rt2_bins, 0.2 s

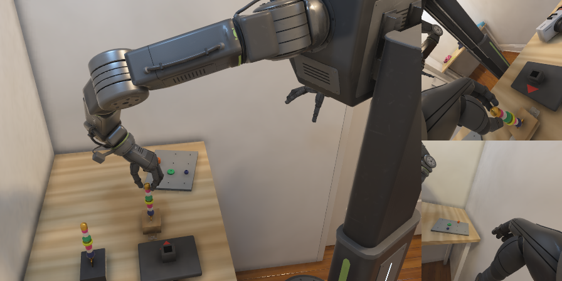R 280 -142 206, 19 47 -86, 91 25 34, 81, tips 13 -10 103, 18 89 104, 3 90 105, -11 90 102, -24 88 86. L 340 380 145, 0 0 -100, 70 72 0, 19, tips 12 -23 105, 20 -55 105, 5 -55 105, -8 -36 48, -18 -35 44. Base. Camera -451 785 882, 65 -51 -57, -62 -78 -1

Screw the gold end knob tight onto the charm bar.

0 128 128 128 128 128 128 0 128 128 128 128 128 128 128 128 128 128 128 128 128 128 128 127 129 128 128 128 212 187 128 128 128 128 128 128 128 128 128 128 129 130 128 129 130 128 128 128
